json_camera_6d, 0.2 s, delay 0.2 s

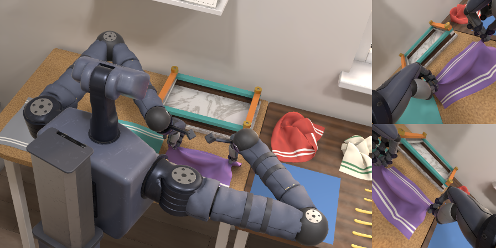R 150 116 1757, -8 72 69, 11 -68 73, 0, tips 13 50 118, 22 41 122, 7 55 122, -10 43 56, -22 42 51. L -36 71 1786, -8 72 68, -46 58 -67, 0, tips 16 -45 122, 19 -59 126, 4 -60 124, -12 -54 122, -28 -55 109. Base. Camera 2144, 8 -72 -69
{"right": {"position": [0.150, 0.116, 1.757], "rotation": [-0.991, -0.133, 0.021, 0.107, -0.680, 0.725], "gripper": 0.000, "thumb": [0.013, 0.050, 0.118], "index": [0.022, 0.041, 0.122], "middle": [0.007, 0.055, 0.122], "ring": [-0.010, 0.043, 0.056], "little": [-0.022, 0.042, 0.051]}, "left": {"position": [-0.036, 0.071, 1.786], "rotation": [0.885, 0.368, -0.284, -0.458, 0.583, -0.671], "gripper": 0.000, "thumb": [0.016, -0.045, 0.122], "index": [0.019, -0.059, 0.126], "middle": [0.004, -0.060, 0.124], "ring": [-0.012, -0.054, 0.122], "little": [-0.028, -0.055, 0.109]}, "base": [0.000, 0.000, 0.000]}

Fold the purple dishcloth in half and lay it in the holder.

{"right": {"position": [0.150, 0.090, 1.742], "rotation": [-0.991, -0.133, 0.021, 0.107, -0.680, 0.726], "gripper": 0.000, "thumb": [0.020, 0.072, 0.105], "index": [0.016, 0.028, 0.115], "middle": [0.005, 0.045, 0.116], "ring": [-0.011, 0.043, 0.056], "little": [-0.022, 0.042, 0.051]}, "left": {"position": [-0.037, 0.045, 1.770], "rotation": [0.885, 0.369, -0.283, -0.457, 0.583, -0.672], "gripper": 0.000, "thumb": [0.018, -0.063, 0.112], "index": [0.020, -0.041, 0.119], "middle": [0.004, -0.055, 0.122], "ring": [-0.012, -0.055, 0.122], "little": [-0.028, -0.055, 0.109]}, "base": [0.000, 0.000, 0.000]}
